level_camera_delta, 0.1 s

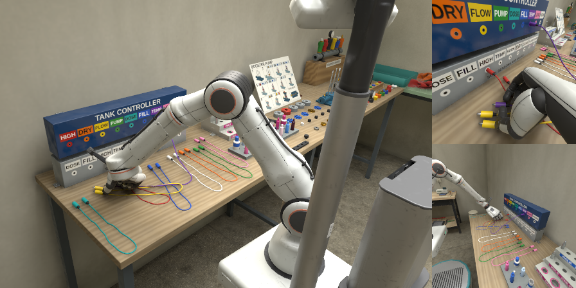R -347 745 1032, -48 86 17, 33 0 94, 5, tips 25 48 154, 25 87 157, 9 62 105, -14 57 93, -30 56 85. Base. Camera 746, 3 46 89, 100 -6 0

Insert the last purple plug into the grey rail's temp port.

R501504500500500500499t499501501i500497500m500500500r500501501l500500500 B500500500
